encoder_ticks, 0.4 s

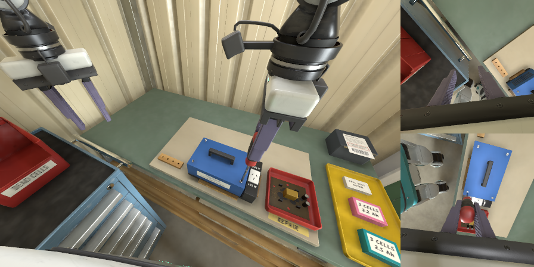R joints 154 18 -129 110 -34 69 162, 352 -86 263, 0 -1 -100, 97 -23 0, 29. L joints 119 67 -94 106 -73 108 83, 400 350 256, 0 0 -100, 68 -74 0, 53. Torso joints 376. Base. Head 8 45. Camera 151 12 498, 70 10 -71, 14 -99 0
3799,2253,575,3305,1663,2837,3893,29,3399,2814,975,3249,1217,3277,2993,53,376,0,0,2048,2138,2561

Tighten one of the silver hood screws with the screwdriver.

3695,2323,703,3304,1554,2916,3438,0,3398,2815,975,3250,1217,3277,2993,54,377,0,0,2048,2138,2561
